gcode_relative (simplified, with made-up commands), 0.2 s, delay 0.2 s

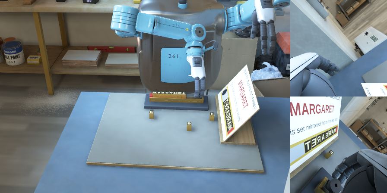R 447 11 72, 0 0 -100, 99 -13 0, 30, tips 14 24 124, 24 69 125, 6 68 125. L 627 149 347, 0 0 -100, -100 0 0, 96, tips 15 12 123, 21 -106 124, 4 -106 125. Camera 1634 -278 816, -84 6 -53, 9 100 -3

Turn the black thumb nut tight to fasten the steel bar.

T1 G91 G1 X0.4 Y-1.1 Z-0.6 A-0.3 B0.1 C22.7 S34.0
T1 M100 (index) -1.0 0.8 0.0
